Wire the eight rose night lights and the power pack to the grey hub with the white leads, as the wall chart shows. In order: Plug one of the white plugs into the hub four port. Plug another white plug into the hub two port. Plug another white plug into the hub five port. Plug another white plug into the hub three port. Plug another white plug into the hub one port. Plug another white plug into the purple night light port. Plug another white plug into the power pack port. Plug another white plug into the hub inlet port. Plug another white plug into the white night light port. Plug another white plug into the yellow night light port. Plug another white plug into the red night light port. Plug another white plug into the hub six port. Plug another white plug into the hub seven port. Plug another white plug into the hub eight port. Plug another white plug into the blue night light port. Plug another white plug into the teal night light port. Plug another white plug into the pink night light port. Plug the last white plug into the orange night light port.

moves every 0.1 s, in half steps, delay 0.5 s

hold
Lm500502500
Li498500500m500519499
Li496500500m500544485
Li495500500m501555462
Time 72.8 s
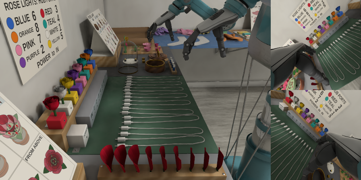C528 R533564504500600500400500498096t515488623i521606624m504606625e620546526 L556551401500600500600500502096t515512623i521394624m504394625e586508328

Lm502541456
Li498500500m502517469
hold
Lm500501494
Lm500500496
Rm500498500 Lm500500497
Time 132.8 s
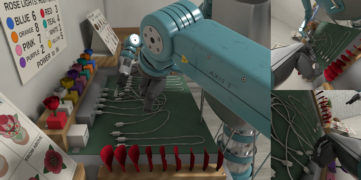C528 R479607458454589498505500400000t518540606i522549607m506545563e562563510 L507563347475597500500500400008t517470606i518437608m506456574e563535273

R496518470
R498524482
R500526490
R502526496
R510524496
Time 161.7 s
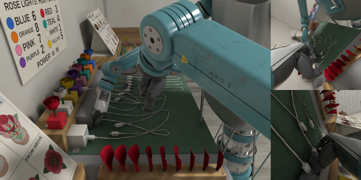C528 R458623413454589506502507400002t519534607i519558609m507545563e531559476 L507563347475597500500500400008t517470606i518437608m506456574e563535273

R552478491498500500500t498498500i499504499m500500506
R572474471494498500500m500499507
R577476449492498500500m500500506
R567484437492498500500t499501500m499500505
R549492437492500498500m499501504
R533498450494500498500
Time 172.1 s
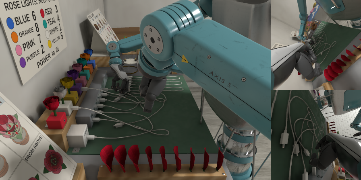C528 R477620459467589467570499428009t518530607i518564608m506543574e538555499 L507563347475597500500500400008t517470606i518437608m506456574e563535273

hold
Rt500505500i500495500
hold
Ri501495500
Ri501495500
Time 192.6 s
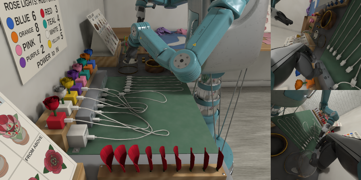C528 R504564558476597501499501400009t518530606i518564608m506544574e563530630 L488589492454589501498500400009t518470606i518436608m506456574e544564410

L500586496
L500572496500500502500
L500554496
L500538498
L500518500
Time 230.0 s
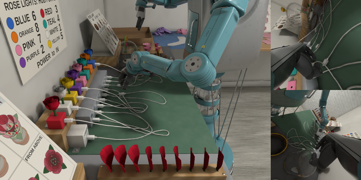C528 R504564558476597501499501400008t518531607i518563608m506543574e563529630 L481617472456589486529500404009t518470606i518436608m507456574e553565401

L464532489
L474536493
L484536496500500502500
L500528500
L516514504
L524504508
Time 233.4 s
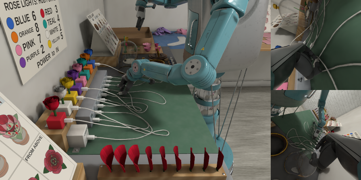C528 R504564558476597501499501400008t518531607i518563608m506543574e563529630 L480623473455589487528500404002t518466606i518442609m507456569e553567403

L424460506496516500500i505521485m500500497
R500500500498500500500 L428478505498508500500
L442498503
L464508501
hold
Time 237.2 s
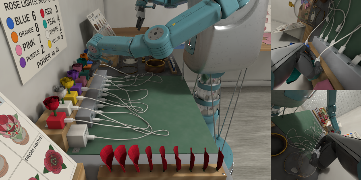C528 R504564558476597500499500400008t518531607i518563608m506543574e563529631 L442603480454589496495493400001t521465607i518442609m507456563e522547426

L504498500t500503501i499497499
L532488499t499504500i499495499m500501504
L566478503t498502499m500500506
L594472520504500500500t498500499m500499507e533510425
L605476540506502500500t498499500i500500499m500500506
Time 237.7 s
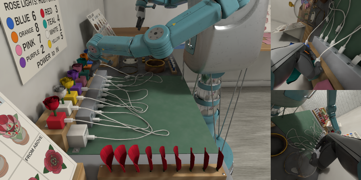C528 R504564558476597500499500400008t518531607i518563608m506543574e563529631 L443603480454589496495493400004t521467607i519441609m507456563e522547426

L599512554508502498500i500501500m499500505
L583554556508502498500
L565578549506502500500m500500502
L547580537506500500500
L533564525504500500500m500500501
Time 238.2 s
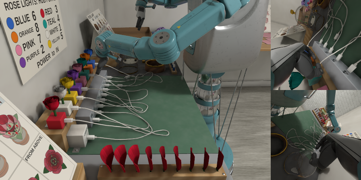C528 R504563558475597500499500400008t518531607i518563608m506543574e563529631 L457598483454589497495494400010t519471606i518436608m507456570e529550412

L520544516
L510522508
hold
hold
hold
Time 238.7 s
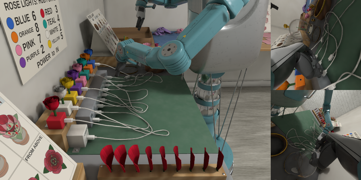C528 R504564558476597500499500400008t518531607i518563608m506543574e563529631 L475613495455589502494500400009t518470607i518436608m506457574e537560414

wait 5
L486520500
L474542503500502500500
L478552502
L492546500
L512528500
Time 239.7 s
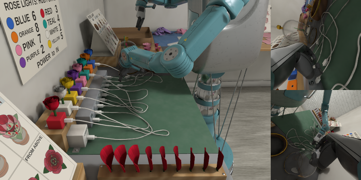C528 R504564558476597500499500400008t518531607i518563608m506543574e563529631 L477617497454589503494500400009t518470607i518436608m506457574e537562415

L524510500
L520500500
hold
hold
L500500500
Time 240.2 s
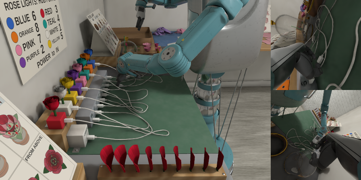C528 R504564558476597500499500400008t518531607i518563608m506543574e563529631 L473627497454589503493500400009t518470607i518436608m506457574e537564420

hold
Lt500495500i501505500
hold
Li501506500
Li501506500
Lt500495496i501508496m500500499
Lt502486491i503515490m500500497
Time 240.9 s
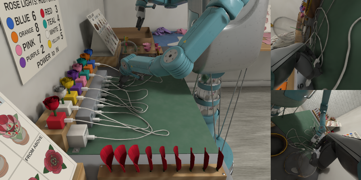C528 R504564558476597500499500400008t518531607i518563608m506543574e563529631 L477627497454589503493500400008t518470607i518437608m506457574e538564419

Lt502479486i504520485
Lm500500497
L504482496m500500497
L508448490t503478487m500500497
L523428468m500500497
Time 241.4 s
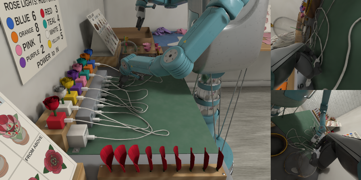C528 R504564558476597500499500400008t518531607i518563608m506543574e563529631 L477627497454589503493500400002t518467607i519443608m506457574e538564419

L549428437498498500500
L556438411496496500500i504521485m500500497
L538442397496496500500
L494450400496496500500m500500497
L440460413494496500500
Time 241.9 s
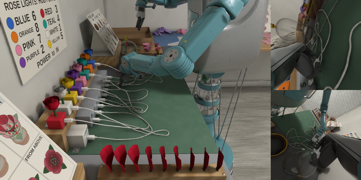C528 R504564558476597500499500400008t518531607i518563608m506543574e563529631 L478620495454589503493500400001t518466607i519443609m506456569e539562413

L402466426494496500500
L387468434496496500500m500499499
L389474442496496500500
L397486454
L415500472
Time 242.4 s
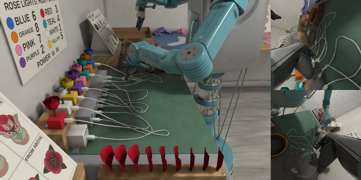C528 R504563558475597500499500400008t518531607i518563608m506543574e563529631 L484605472453588499496497400001t518466607i519443609m506456565e546552393

L440510487
L466512497
L486506498
hold
hold
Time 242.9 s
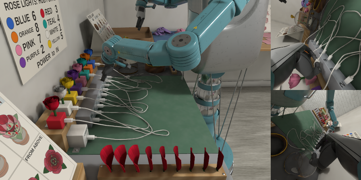C528 R504563558475597500499500400008t518531607i518563608m506543574e563529631 L456599457453588495499494400002t518466607i519443609m506455563e535546400

hold
hold
L496506518500502496500
L491510534498504494500
L489508532
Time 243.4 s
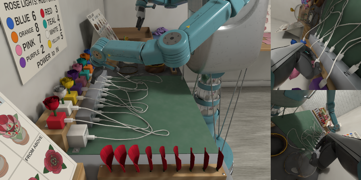C528 R504563558475597500499500400008t518531607i518563608m506543574e563529631 L450601456453588495499493400002t518466607i519443609m506455563e532547403

L488504516
L486502506
L482500502
L480500500
L478498498
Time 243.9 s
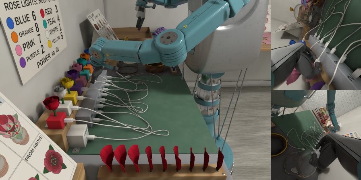C528 R504564558476597500499500400008t518531607i518563608m506543574e563529631 L448602461455589494497492400002t518466607i519443609m506455563e529547408

L476498498
L472498497
L472498497500500502500
L474498497
L480498496
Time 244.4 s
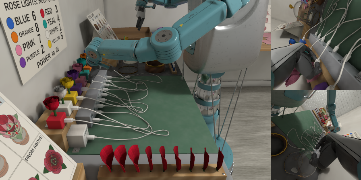C528 R504563558475597500499500400008t518531607i518563608m506543574e563529631 L445603461456590495497492400002t519466607i519443609m506455563e526546413

hold
L482498496
hold
hold
L492500496
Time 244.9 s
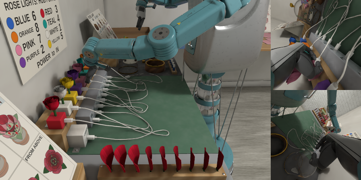C528 R505563558475597500499500400008t518531607i518563608m506543574e563529631 L442602461456590495496493400002t522466606i519443609m506455563e524545417

L502500498
L504500498
hold
hold
hold
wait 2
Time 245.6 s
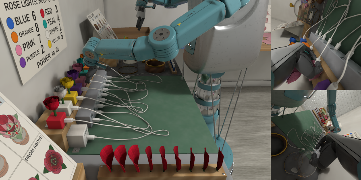C528 R504564558476597500499500400008t518531607i518563608m506543574e563529631 L442602461455589495497493400002t521465607i519443609m506455563e525546415

L504502498
hold
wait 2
L502500500t500489494i502512493
L500500500t501500500i500501500
Lt500501500i500499500
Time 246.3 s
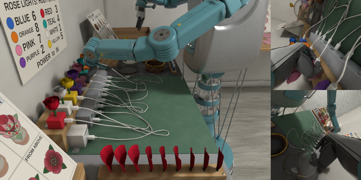C528 R504564558476597500499500400008t518531607i518563608m506543574e563529631 L442602461455589495497493400002t520465607i519442609m506455563e526546415

Lt500502500i500498500
Lt500502500i500498500
L504500500t500503500i500497499
L532488501500498498500t499505500i499494499m500501504e517498464
L564478511502492496500t498503500i499496499m500500506e531498437
L583474536502478490500t498500499i499498499m500500506
L583476566504464484500i500501499m500500506
L572480593508452478500t499499500m500501505
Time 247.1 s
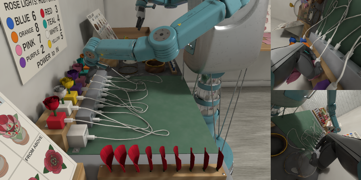C528 R504564558476597500499500400008t518531607i518563608m506543574e563529631 L443602461455589495497493400006t520468607i519439609m506455563e526546414

L560486605510446476500
L550492605512442478500m500500502
L546498599514442478500
L546512593516442480500
L546528591518442482500
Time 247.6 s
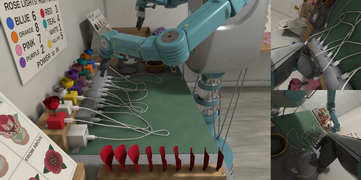C528 R504564558476597500499500400008t518531607i518563608m506543574e563529631 L462597473467593487520494402009t518470606i518436608m506457572e531546406

L544542587520442484500
L544552585522444486500
L542556581520448490500
L540554575518454492500
L535548565516464496500
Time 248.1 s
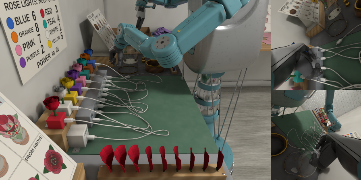C528 R504564558476597500499500400008t518531607i518563608m506543574e563529631 L475599499492599489565497424008t518470607i518436608m506457574e529556423

L531540555512474498500
L525532544508482500500
L519524532504490500500
L510514516502496500500
hold
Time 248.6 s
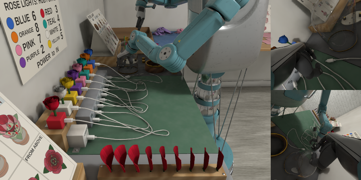C528 R504564558476597500499500400008t518531607i518563608m506543574e563529631 L486612520504600505591499459008t518470607i518436608m506457574e539569441

L500500500
L500500500500500500500
hold
hold
hold
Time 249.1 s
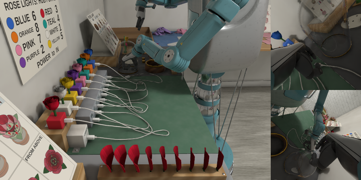C528 R504563558475597500499500400008t518531607i518563608m506543574e563529631 L490617527504599510595500468008t518470607i518436608m506457574e543572448

hold
L498498502
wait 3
L498522502
L498544506
L498548506
L500538504
L500526500e500500502
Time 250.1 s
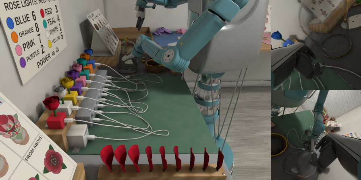C528 R504564558476597500499500400008t518531607i518563608m506543574e563529631 L490617527504599510595500468008t518470607i518436608m506457574e543572448

L500518500
L500510492496508502500
L502502484490518506500
L502498478482530508500
L502500480478542510500
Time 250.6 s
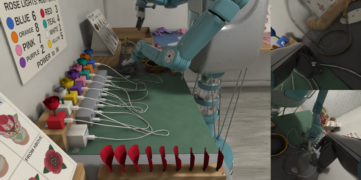C528 R504564558476597500499500400008t518531607i518563608m506543574e563529631 L490627529504599509595500468008t518470607i518436608m506457574e544573451

L498500482476550514500
L498500484476552518500
L496498488478554520500
L496498492480554522500e471476475
L494500492482554524500
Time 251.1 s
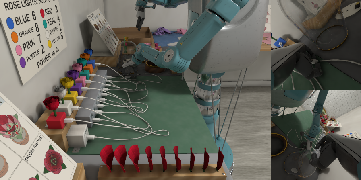C528 R504563558475597500499500400008t518531607i518563608m506543574e563529631 L490628525500600500588500453008t518470607i518436608m506457574e541571446

L494500494484554524500
L496500498488552524500
L496500500492546524500
L498500500496530516500
hold
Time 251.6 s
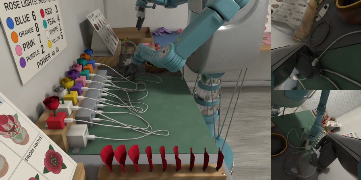C528 R504564558476597500499500400008t518531607i518563608m506543574e563529631 L488628521477596485556501417008t518470607i518436608m506457574e535566440

hold
hold
L500500502502486498500
L502498504506472498500
L506498506508466500500
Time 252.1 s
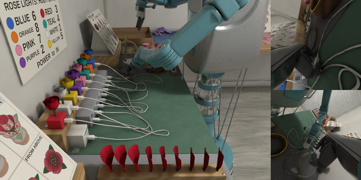C528 R504563558475597500499500400008t518531607i518563608m506543574e563529631 L486628521454589491521501402008t518470607i518436608m506457574e532562436

L506498504508468502500
L504498504506480500500
hold
hold
hold
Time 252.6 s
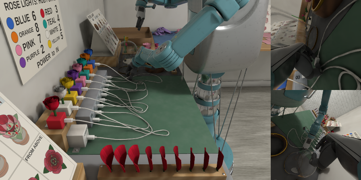C528 R504564558476597500499500400008t518531607i518563608m506543574e563529631 L486627521457589487533503406008t518470607i518436608m506457574e536566438

Lt500495500i500505500
hold
Li501505500
Lt500502499i500501499
Lt500495496i501507496m500500499
Lt502486492i503514492m500500497
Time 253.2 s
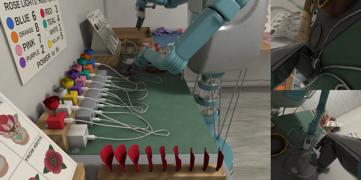C528 R504563558476597500499500400008t518531607i518563608m506543574e563529631 L487627522459590485544506411008t518470607i518436608m506457574e538569439

Lt503481489i504517489
Lm500500497
L500484498t502479487i504518489m500500497
L496454496498502500500m500500497e480480486
L484426486496510500500m500500497e461460471
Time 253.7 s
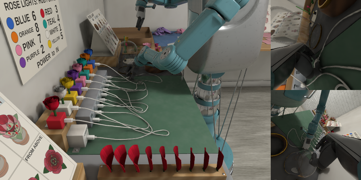C528 R504564558476597500499500400008t518531607i518563608m506543574e563529631 L487627522459590485544506410002t518466606i518442607m506457573e538569439

L469408473494520498500m500500497e447440455
L453404457492530496500e441420443
L443408447492536496500m500500497
L435424439490538496500
L429444433490538496500
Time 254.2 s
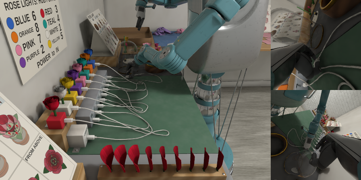C528 R504563558475597500499500400008t518531607i518563608m506543574e563529631 L487621521458590485543505410002t518466607i518442607m506457568e534565436

L425466434492534496500m500499498
L429488439494526498500
L431506449496518500500
L433516459498510500500
L441518475498504500500
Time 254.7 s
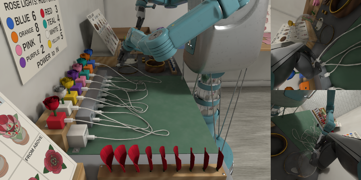C528 R504563558475597500499500400008t518531607i518563608m506543574e563529631 L473599508456589491515497401001t518465607i518442608m506456564e521543422

L454518489
L472514499
L488508500500500500500
hold
hold
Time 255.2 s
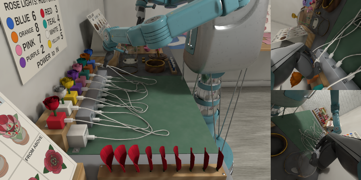C528 R504564558476597500499500400008t518531607i518563608m506543574e563529631 L455598495456590495497493400002t518465607i518442608m506455563e519537423

hold
hold
L498504514500506498500
L497510528500512496500
L493510526502510496500
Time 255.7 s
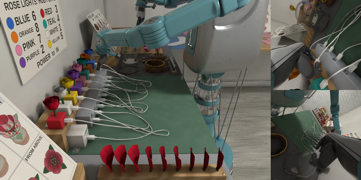C528 R504563558475597500499500400008t518531607i518563608m506543574e563529631 L450601494456590495497493400002t518465607i518442608m506455563e518539426

L488504516
L484500506500500500500
L482500502
L480500498
L478498498
L476498498
